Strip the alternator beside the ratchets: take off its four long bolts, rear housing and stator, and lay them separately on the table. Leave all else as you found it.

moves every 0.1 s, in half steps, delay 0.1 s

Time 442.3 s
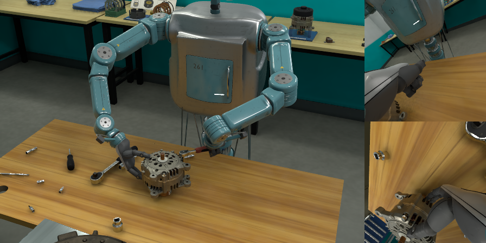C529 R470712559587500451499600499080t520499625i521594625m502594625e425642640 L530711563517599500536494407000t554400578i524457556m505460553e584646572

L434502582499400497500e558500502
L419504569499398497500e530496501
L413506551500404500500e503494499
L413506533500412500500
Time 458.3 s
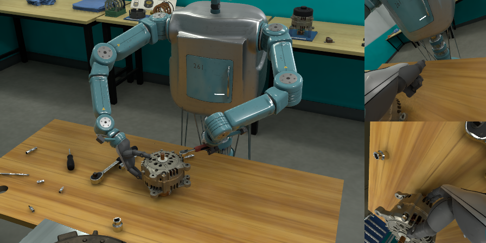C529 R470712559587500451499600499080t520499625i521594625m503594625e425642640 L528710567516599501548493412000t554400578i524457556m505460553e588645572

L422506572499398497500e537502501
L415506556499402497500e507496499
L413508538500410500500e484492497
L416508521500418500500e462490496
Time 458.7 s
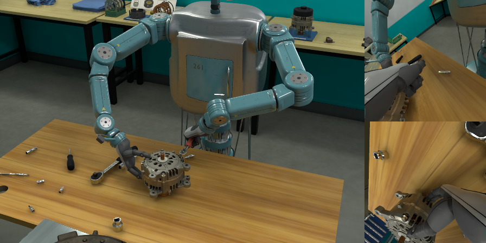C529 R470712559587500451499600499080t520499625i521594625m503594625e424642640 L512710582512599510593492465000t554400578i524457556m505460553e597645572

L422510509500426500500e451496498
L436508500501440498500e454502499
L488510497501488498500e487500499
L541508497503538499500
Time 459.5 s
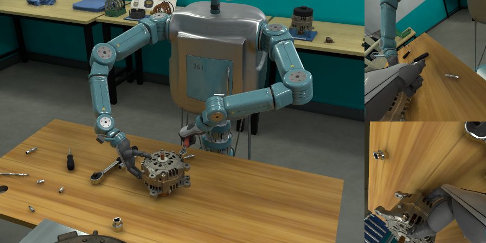C529 R470712559587500451499600499080t520499625i521594625m503594625e424642640 L512710582512599510594493466000t554400578i524457556m505460553e596644572

L585504433506602496500
L572504418506604496500
L553502412506600496500
L535504417505586498500
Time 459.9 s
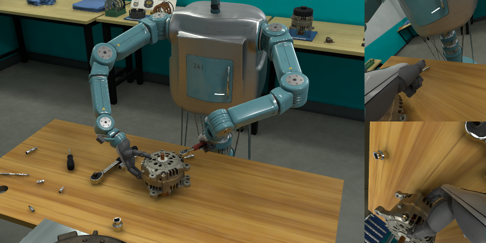C529 R470712559587500451499600499080t520499625i521594625m503594625e425642640 L528710568516599502549494413000t554400578i524457556m505460553e593647573

L517504448503554497500
L499502502500500496500e492496499
L482502549498450495500e551500494
L463502578500418496500e576506497
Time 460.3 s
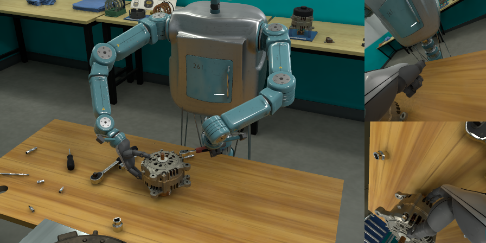C529 R470712559587500451499600499080t520499625i521594625m503594625e425642640 L531710562516599499530494405000t554400578i524457556m505460553e582646573

L443504584499404497500e569508503
L426504576499398497500e546506505
L416504561501400498500e517500501
L413506542501408498500e490494498
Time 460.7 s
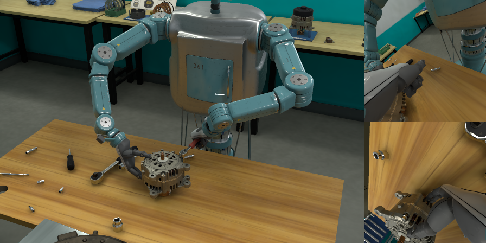C529 R470712559587500451499600499080t520499625i521594625m503594625e425642640 L518710579514599508584492446000t554400578i524457556m505460553e597647573

L414508525500416500500e469492495
L421508510500424500500
L429510501499432497500
L470508498501472498500
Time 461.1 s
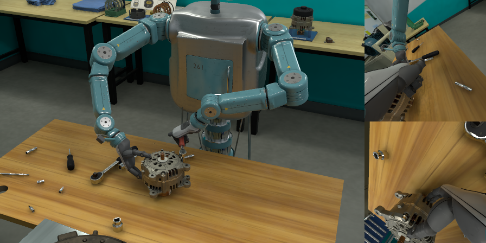C529 R470712559587500451499600499080t520499625i521594625m503594625e424642640 L500710584507599514600493502000t554400578i524457556m505460553e593645572

L526506496503524499500
L568508491503562499500
L583506482503578497500
L586506471503584497500
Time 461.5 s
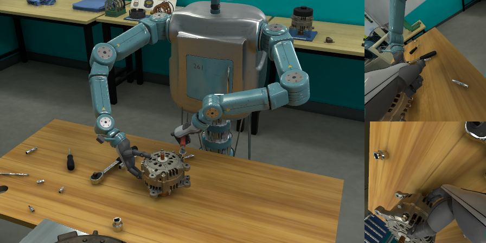C529 R470712559587500451499600499080t520499625i521594625m503594625e424642640 L506710583509599512598493483000t554400578i524457556m505460553e594644572

L587504453505594498500
L585504437505600498500
L575502422506604496500
L557502412506602496500e411492497
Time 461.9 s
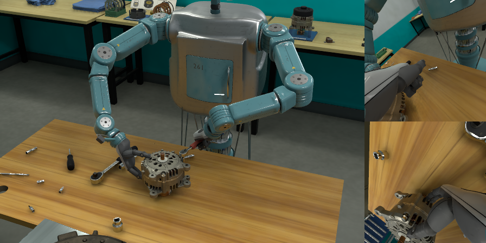C529 R470712559587500451499600499080t520499625i521594625m503594625e424642640 L524711573515599504567493426000t554400578i524457556m505460553e597646573

L538500416506588496500e399488501
L519500438503562497500e412492504
L501502492502510496500e478498501
L488500541500460496500
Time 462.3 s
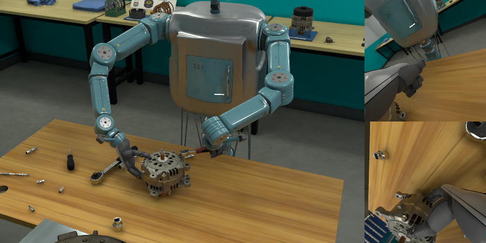C529 R470712559587500451499600499080t520499625i521594625m503594625e425642640 L531711559516599498521495402000t554400578i524457556m505460553e581645573

L469502574499424497500
L447502584499406497500
L429502580499398497500e552498501
L416502565501398498500
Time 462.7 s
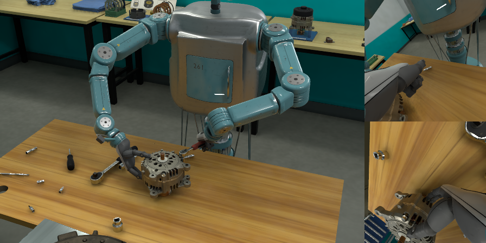C529 R470712559587500451499600499080t520499625i521594625m503594625e425642640 L523711574516599505569493428000t554400578i524457556m505460553e594646573

L416506546500408500500
L418506527500418500500
L422506513500424500500
L427506502501430498500
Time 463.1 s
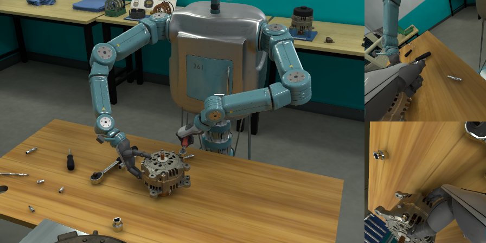C529 R470712559587500451499600499080t520499625i521594625m503594625e424642640 L506711583509599512599492486000t554400578i524457556m505460553e595644572

L455506497501458498500e463496499
L508506497501508498500
L557504495503552499500
L578504487503572499500
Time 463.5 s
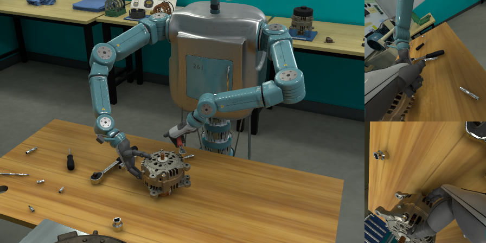C529 R470712559587500451499600499080t520499625i521594625m503594625e424642640 L501711584507599513600492501000t554400578i524457556m505460553e589642571

L581504475503580499500e535526509
L585502462505588498500e517532510
L587500443506598496500e491520505
L579502426505604498500e457506498
